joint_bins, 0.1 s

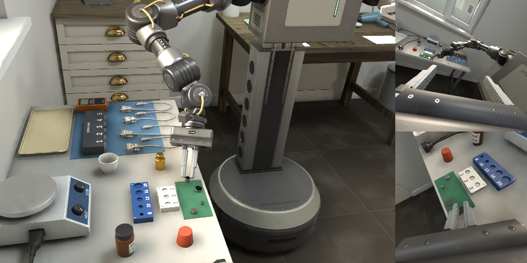R joints 53 70 -77 100 -29 -40 -67, 577 -528 32, 66 -21 -72, -31 -95 0, 12. L joints 73 32 -41 104 -63 32 -92, 478 35 406, -23 -94 -26, -96 17 23, 110. Torso joints 687. Camera 1344 -700 643, -83 21 -52, 21 98 5

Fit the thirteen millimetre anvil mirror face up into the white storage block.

128 128 128 128 128 128 128 24 128 128 128 128 128 128 128 255 128
